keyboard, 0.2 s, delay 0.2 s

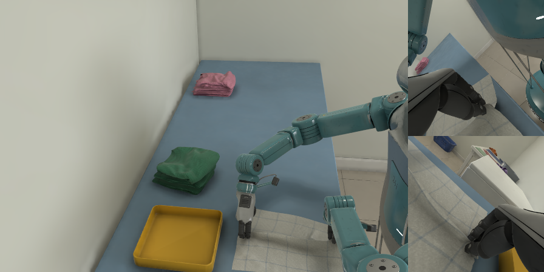R 96 950 965, 0 100 -2, -29 -2 -96, 0, tips 15 34 125, 21 49 125, 4 48 126. L 349 904 897, 0 100 0, -22 0 -98, 0, tips 15 -38 125, 21 -49 125, 4 -49 126. Base. Camera 966, -2 52 86, 100 4 0

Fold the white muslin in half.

R> a1 r7 thumb 2 9 -6 index -1 -7 -4 middle 0 -3 -2
